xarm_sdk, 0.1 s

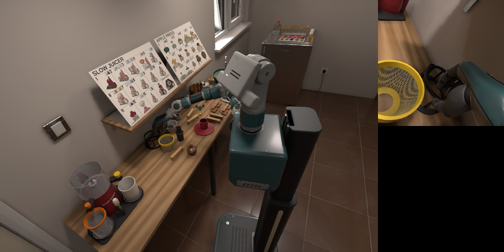R 598 -348 848, 23 11 -97, 84 47 26, 19, tips 15 30 124, 21 64 125, 4 64 125, -13 65 121, -28 67 109. Base. Camera 82 503 1661, 26 -73 -63, -96 -25 -12
arm.set_servo_cartesian([598.0, -347.8, 847.7, 165.2, 1.1, 119.1])
arm.set_gripper_position(172)
arm.move_thumb(15.2, 29.6, 124.1)
arm.move_index(20.8, 63.8, 125.3)
arm.move_middle(4.0, 64.3, 125.2)
arm.move_ring(-12.6, 64.6, 121.3)
arm.move_little(-27.8, 67.0, 109.2)
base.move(0.0, 0.0, 0.0)

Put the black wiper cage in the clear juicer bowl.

arm.set_servo_cartesian([599.1, -346.9, 835.5, 165.2, 1.1, 119.4])
arm.set_gripper_position(176)
arm.move_thumb(15.1, 29.4, 124.2)
arm.move_index(20.8, 64.0, 125.4)
arm.move_middle(4.0, 64.5, 125.3)
arm.move_ring(-12.6, 65.3, 121.1)
arm.move_little(-27.5, 67.5, 109.1)
base.move(0.1, 0.1, 0.0)
